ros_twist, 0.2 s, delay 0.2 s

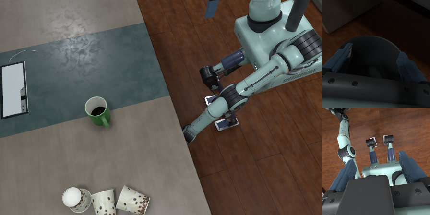R 297 10 1051, 0 0 -100, 0 -100 0, 94. L 545 348 379, 75 43 -50, 50 -86 1, 94. Camera 629 630 1662, -13 -42 -90, -96 28 1

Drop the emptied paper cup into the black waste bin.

right_twist: {linear: {x: 0.000, y: 0.000, z: 0.000}, angular: {x: 0.00, y: 0.00, z: 0.00}}
right_gripper: {position: 0.094}
left_twist: {linear: {x: -0.107, y: -0.006, z: 0.102}, angular: {x: -0.07, y: 0.05, z: 0.20}}
left_gripper: {position: 0.094}
